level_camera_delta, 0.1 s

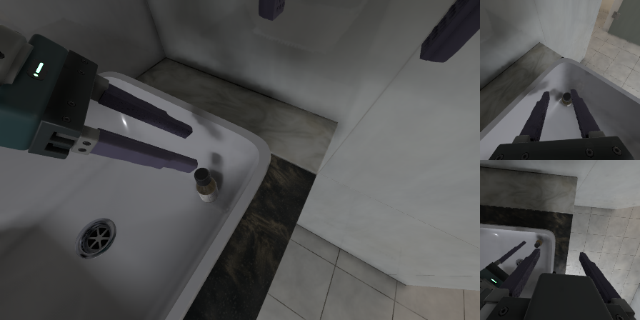R 59 40 119, 0 100 0, 86 0 -51, 80. L -70 183 132, 62 77 17, 25 1 -97, 42. Camera 318, 0 85 52, 100 0 0

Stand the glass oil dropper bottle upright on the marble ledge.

R500500500500500500500 L482519478500485497504
